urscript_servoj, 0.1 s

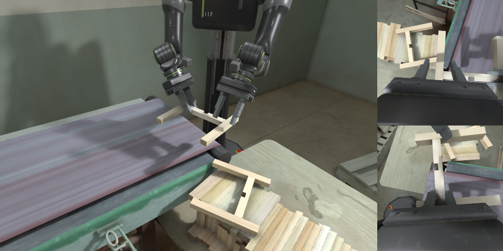R joints 23 -3 97 -153 95 -46, 564 -74 361, 29 51 -81, 87 -50 0, 21. L joints 36 -9 83 5 -85 163, 660 48 391, 48 -28 -83, -50 -87 0, 52. Torso joints 785. Camera 1355 38 797, -83 -12 -54, -16 99 2
servoj([0.4062, -0.0523, 1.6916, -2.6732, 1.6646, -0.7945]) # right
rq_move(206) # right
servoj([0.6296, -0.1624, 1.4479, 0.0859, -1.4874, 2.8491]) # left
rq_move(133) # left
set_torso([0.785])

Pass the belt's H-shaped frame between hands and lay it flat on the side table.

servoj([0.4046, -0.0519, 1.6945, -2.6709, 1.6633, -0.7949]) # right
rq_move(255) # right
servoj([0.6469, -0.1643, 1.3308, 0.0808, -1.3848, 2.8559]) # left
rq_move(226) # left
